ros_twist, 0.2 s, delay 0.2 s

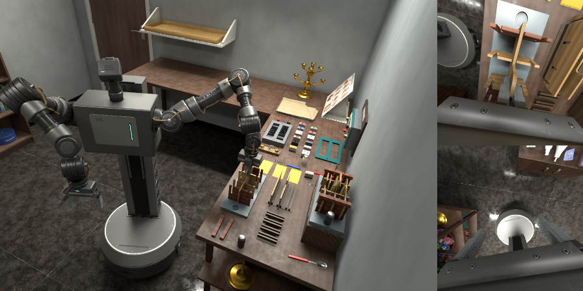R 455 -35 161, 0 0 -100, 0 -100 0, 110. L 159 652 140, 1 0 -100, 38 93 0, 5. Base. Camera 1221 489 1063, -81 0 -58, -4 100 6

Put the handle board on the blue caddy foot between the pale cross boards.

right_twist: {linear: {x: 0.000, y: 0.000, z: 0.000}, angular: {x: 0.00, y: 0.00, z: 0.00}}
right_gripper: {position: 0.110}
left_twist: {linear: {x: 0.000, y: 0.002, z: -0.019}, angular: {x: 0.00, y: 0.00, z: 0.00}}
left_gripper: {position: 0.000}
cmd_vel: {linear: {x: 0.000, y: 0.000}, angular: {z: 0.00}}
